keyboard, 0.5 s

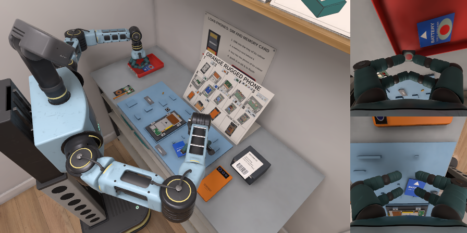R 95 827 463, 0 100 0, -79 0 -62, 21, tips 19 -19 109, 19 19 109, -19 19 109, -19 -19 109. L -211 841 1066, 3 99 -10, 93 0 37, 11, tips 19 14 109, 19 -14 109, -19 -6 108, -19 6 108. Base. Camera 900, 0 78 63, 100 -1 0

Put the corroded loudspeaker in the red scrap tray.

L> a12 f16 w63 q10 x11
